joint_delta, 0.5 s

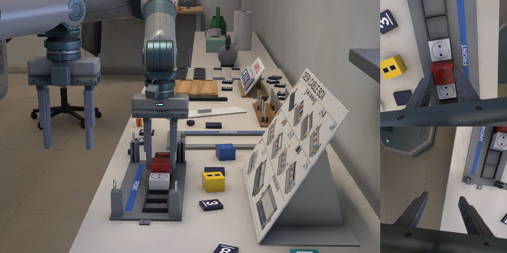R joints 111 67 -100 130 -78 92 -34, 444 -341 177, 0 0 -100, 99 10 0, 70. L joints 100 0 -111 84 -77 71 -4, 584 -103 53, 0 0 -100, -99 -11 0, 44. Torso joints 599. Base. Camera 819 -1407 533, -12 95 -28, 99 13 0

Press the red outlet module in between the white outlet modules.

L485500490500486488503490
